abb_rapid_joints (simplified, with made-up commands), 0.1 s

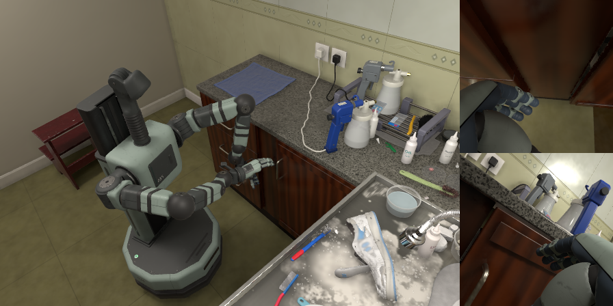R joints 99 -3 60 99 -15 41 -58, 435 266 688, 20 70 -69, 59 48 65, 81, tips 13 -10 103, 18 90 104, 3 90 105, -11 90 102. L joints 114 33 -8 129 6 42 89, 344 350 449, 56 -35 -76, 22 -81 54, 76, tips 13 5 105, 17 -83 105, 3 -83 105, -11 -85 102. Torso joints 413. Camera 940 -646 1713, -44 60 -66, 86 51 -11
T_ROB_R: MoveAbsJ [98.6,-3.0,60.4,99.2,-15.3,40.9,-58.0], v10, fine, tool0;
T_ROB_R: g_MoveTo 80.6;
T_ROB_R: Set_thumb [12.6,-10.4,103.3];
T_ROB_R: Set_index [17.6,89.5,104.0];
T_ROB_R: Set_middle [3.3,89.6,105.3];
T_ROB_R: Set_ring [-10.5,89.9,102.2];
T_ROB_L: MoveAbsJ [113.6,33.0,-8.5,129.2,6.1,41.7,89.2], v10, fine, tool0;
T_ROB_L: g_MoveTo 75.7;
T_ROB_L: Set_thumb [12.6,5.0,104.6];
T_ROB_L: Set_index [17.2,-83.5,105.4];
T_ROB_L: Set_middle [3.0,-83.2,105.3];
T_ROB_L: Set_ring [-10.9,-84.5,102.4];
Set_torso [413.0];

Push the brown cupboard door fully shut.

Stop;
